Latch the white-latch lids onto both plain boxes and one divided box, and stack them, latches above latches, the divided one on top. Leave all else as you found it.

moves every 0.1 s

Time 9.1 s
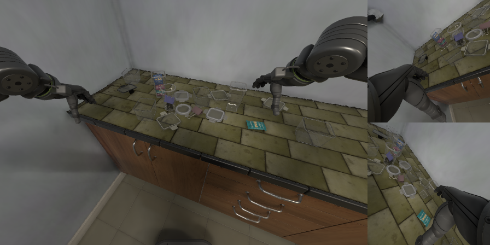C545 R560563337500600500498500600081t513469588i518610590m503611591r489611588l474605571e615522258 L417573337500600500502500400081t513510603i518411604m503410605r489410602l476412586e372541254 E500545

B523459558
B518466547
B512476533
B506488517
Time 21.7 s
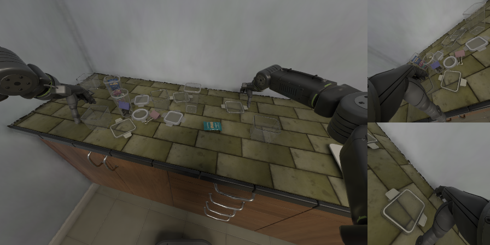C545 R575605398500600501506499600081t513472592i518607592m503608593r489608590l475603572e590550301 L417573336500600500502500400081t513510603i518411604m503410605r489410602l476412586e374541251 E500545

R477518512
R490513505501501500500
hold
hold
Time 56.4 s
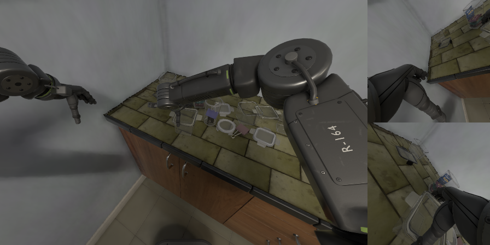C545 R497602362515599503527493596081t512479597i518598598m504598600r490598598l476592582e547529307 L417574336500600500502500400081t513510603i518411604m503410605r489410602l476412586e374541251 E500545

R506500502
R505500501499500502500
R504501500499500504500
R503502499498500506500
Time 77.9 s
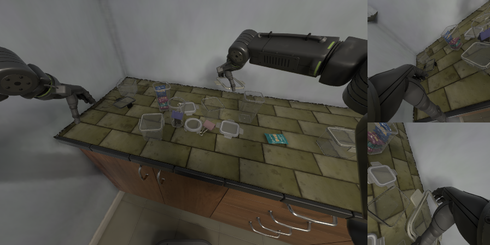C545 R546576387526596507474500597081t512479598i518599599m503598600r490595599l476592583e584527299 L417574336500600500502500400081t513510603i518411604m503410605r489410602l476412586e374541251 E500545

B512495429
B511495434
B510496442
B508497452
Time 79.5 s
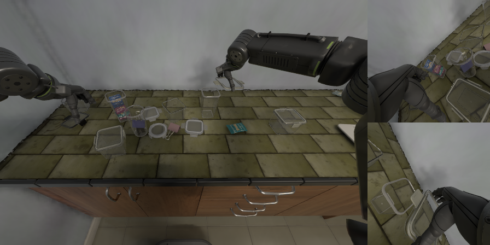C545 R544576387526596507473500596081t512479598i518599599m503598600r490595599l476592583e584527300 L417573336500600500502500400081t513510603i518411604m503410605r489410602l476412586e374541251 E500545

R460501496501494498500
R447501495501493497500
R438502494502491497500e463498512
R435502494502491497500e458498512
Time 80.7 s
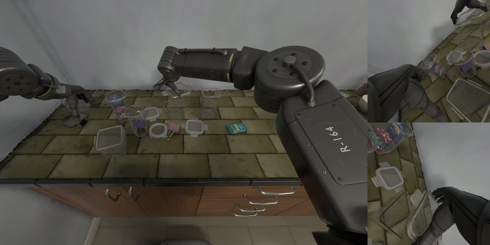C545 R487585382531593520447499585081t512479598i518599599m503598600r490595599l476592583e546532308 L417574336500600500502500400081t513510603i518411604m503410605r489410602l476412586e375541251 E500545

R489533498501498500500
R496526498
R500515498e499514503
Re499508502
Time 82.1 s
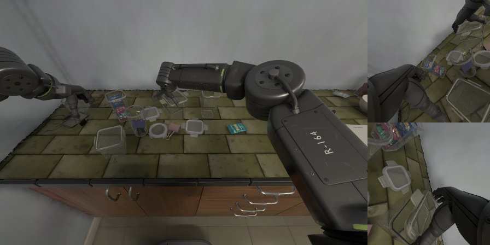C545 R484594382531593521446499584081t512479598i518599599m503598600r490595599l476592583e544539309 L417574336500600500502500400081t513510603i518411604m503410605r489410602l476412586e374541251 E500545

R497516493507500497500e500513502
R498518491507500497500t499507503i500489505m499494503l500497502
R499517491505500498500i499489505m499493503
R500513494
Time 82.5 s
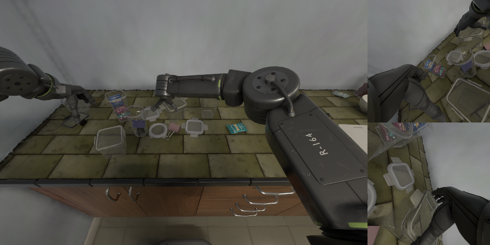C545 R483600380534590528446494584081t512480598i519599599m503598601r490594599l476590584e544542310 L417574336500600500502500400081t513510603i518411604m503410605r489410602l476412586e374541251 E500545

R501508498
R502504501
R503501504
R503500504
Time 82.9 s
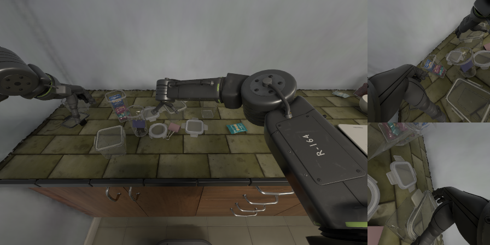C545 R483602381534589529446494584081t512480598i518598599m503597601r490594599l476589585e544543310 L417574336500600500502500400081t513510603i518411604m503410605r489410602l476412586e374541251 E500545

R502500504498500501500
R502501502496500502500
R501502501494500503500
R501503500493500503500
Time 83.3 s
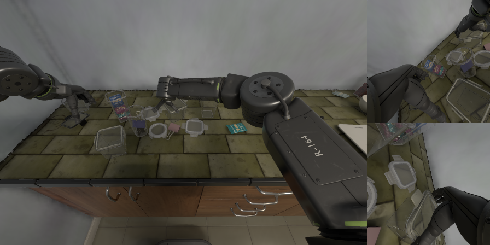C545 R484603382533591525446496584081t512480598i518598599m503597601r490594599l476589585e543545310 L417574336500600500502500400081t513510603i518411604m503410605r489410602l476412586e374541251 E500545

R501506499e499512501
R502508499497500501500e499515502
hold
hold
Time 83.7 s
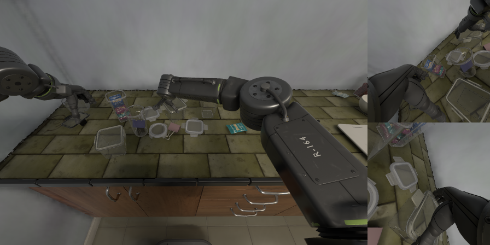C545 R483603382531593522446498584081t511480598i517599599m502598601r489595599l476589585e544548311 L417573336500600500502500400081t513510603i518411604m503410605r489410602l476412586e374541252 E500545

R502506499
Rt502506502i502488505m502494502
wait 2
Lt500501500i500499500
Lt500506498i500493497m500496498r500498499
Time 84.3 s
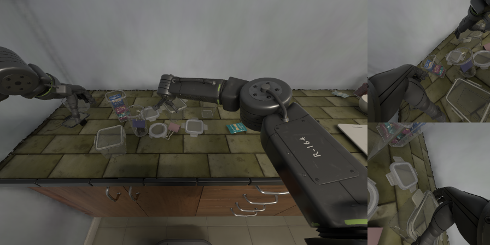C545 R483603382531593522446498584081t512481598i517600598m503598601r489595599l476589585e544548311 L417573337500600500502500400081t513511603i518411604m503410605r489410602l476412586e374541252 E500545

Lt499513493i500486492m500490494r500493496l500496497
Lt500518488i500481487m500484490r500489493l499492495
Rm500493501r500498501 Lt499515489i500485488m500484489r500482488l498486488
Lt499509492i500491491m500489492r500486490l498485486
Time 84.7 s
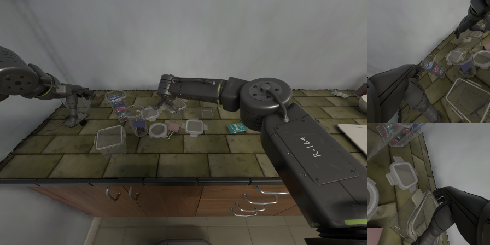C545 R483603382531593522446498584081t512481598i517600598m503598601r489595599l476589585e544548311 L417573337500600500502500400081t512529592i518393593m503394595r489396593l475403579e374541252 E500545

Lm500493494r500491493
Lt499502498m500497497r500496496
Rr501497501 Ll499498497
R501500500500500500500 Lt501500499
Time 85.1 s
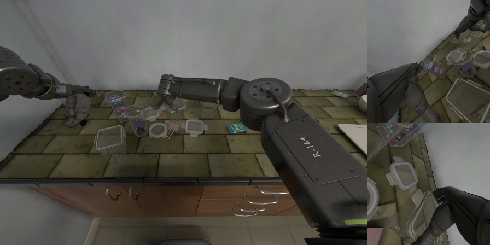C545 R483603382531593522446498584081t512481598i517600598m503598600r489595599l476589585e544548311 L417573337500600500502500400081t511531590i518390590m503390591r489389588l474396571e374541252 E500545

Lt501500499
Lt501500499
Lt501500500
hold
R501499499500500500500
hold
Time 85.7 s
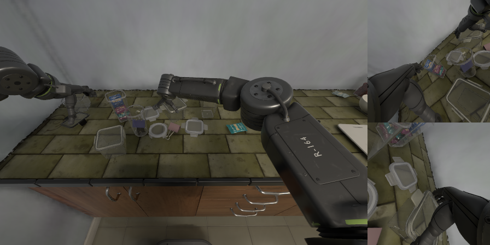C545 R483603382530593522446498584081t513481598i518599599m503598601r490594599l476589585e544547311 L417573336500600500502500400081t513531589i518390590m503390591r489389587l474397572e374541252 E500545

hold
Rt498506502i500487505m500494502r500498501
R501499499
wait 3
Ri501489504r500499501 Lt500499501i500501501m500501501r500501501l501500500
R501502498t498502501i500495502m500498500 Lt500498502r500503503
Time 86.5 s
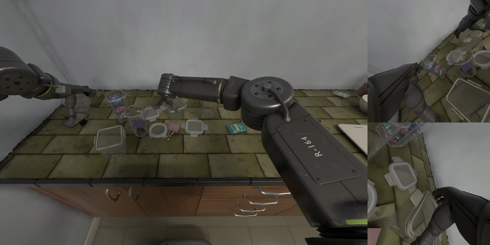C545 R484603382530593522446498584081t513481598i518599599m504598601r490592600l476589585e544547311 L417573336500600500502500400081t513530590i518391590m503390591r489389588l475397573e374541251 E500545

R502506498499500499500t500499500i500501500m500501500r500500499 Lt500500501i500500501r500501501
R502507498498500499500t500499499i500501499m500501499r500501499l500501499 Lt500497502i500501501r500502502
Rt500499499i500501499m500501499r500502498l500502498 Lt500490507i500506504m500503502
Rt500498498i500500499m500502498r501502499l500503498 Lt500499501i500502501m501500500
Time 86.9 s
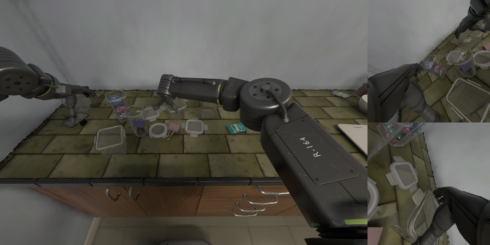C545 R484603382531593521446499584081t512479597i517602597m503600600r488595598l476590584e544548311 L417573336500600500502500400081t513525594i518394593m503392592r489392590l475397573e374541252 E500545

Rt500496497i501502498m500503497r501504498l500505497 Lt500496503i500504503m500502501
Rt499491493i501507494m500508493r502512492l499511491 Lt500504497i500498499m500500501
Rt501493494i501507494m500509492r502513492l499511490 Lt500503498l500499499
Ri500505494m500508492r502512492
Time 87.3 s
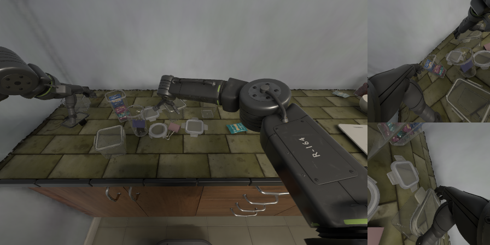C545 R484605382531593521446499584081t512470591i518609591m503609592r490607591l475601575e544548311 L417573336500600500502500400081t513527593i518393593m503392593r489392590l475397573e374541251 E500545

Ri500501499m500502498r501507495l499504495
Ri500499501m500499501r500502499 L508500502500503500500
R501498498i500498502r499499501 L517501508501506500500
R501498499 L531504518501512500500
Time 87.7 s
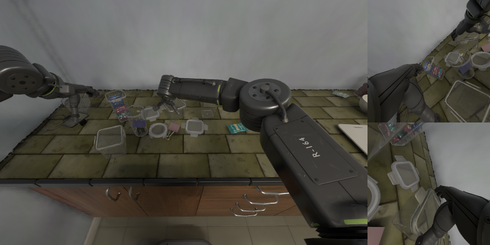C545 R484604382531593520446500584081t513470590i518609591m503609592r490610589l475602574e544548311 L419574337500600500499500400081t513528592i518393592m503392594r489392590l475396572e375540253 E500545

R501498499 L542505527502517500500
R503491499 L551507532502521500500
R504480498 L556508534503523499500e526484545
R513467494500502501500 L557508534503523499500e530485546
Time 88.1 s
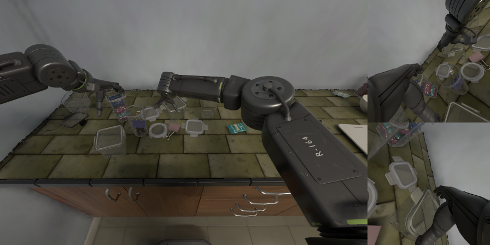C545 R484600382531593520446500584081t513470590i518608591m503609592r489609590l475602574e544547310 L437576349500600502473502404081t513528592i518393592m503392594r489392590l475396572e381535265 E500545

R523457489499504503500 L558508535503523499500
R537455483498506504500 L558508535503523499500
R547460479497508505500e550473493 L558508535503523498500
R555469475496509505500e556476489 L558508535503523498500
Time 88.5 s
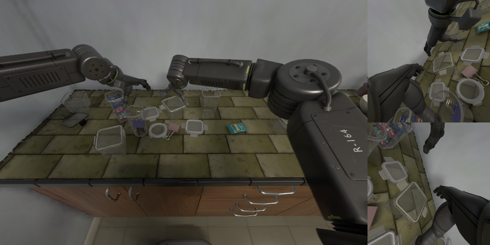C545 R496587376528595516453499588081t513470590i518608591m503609592r489609590l475602574e557538309 L456579362502600503448504415081t513528592i518393592m503392594r489392590l475396572e392532281 E500545

R559476473496510505500 L557510536503523498500
R561482472496510506500 L556512535503523498500
R563487472496510506500 L556516535503523498500
R563489471496511506500e559496474 L553522533502522498500
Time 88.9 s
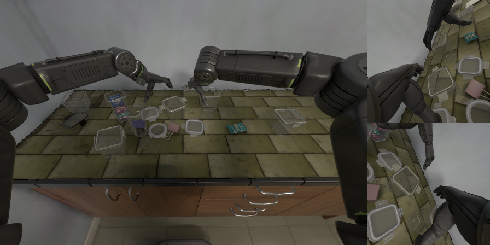C545 R514581369524597511462499592081t513470590i518608591m503609592r489609590l475602574e578533304 L472583373505600505429506429081t513528592i518393592m503392594r489392590l475396572e407538296 E500545

R563491471496511506500e557498470 L550528531502520498500
R563492471496511506500e554500467 L538532523502515498500
R563492471497510506500e552504464 L524532513502510498500
R563492470497510507500e550506460 L511524505
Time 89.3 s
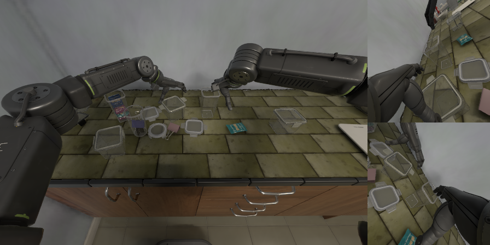C545 R535578359517598505473500596081t513470590i518608591m503609592r489609590l475602574e597532292 L486593382507600504417509445081t513528592i518393592m503392594r489392590l475396572e423549305 E500545

R562491470497511507500 L503514501
R562491470497511507500
R562492471498511506500
R562492471498510506500
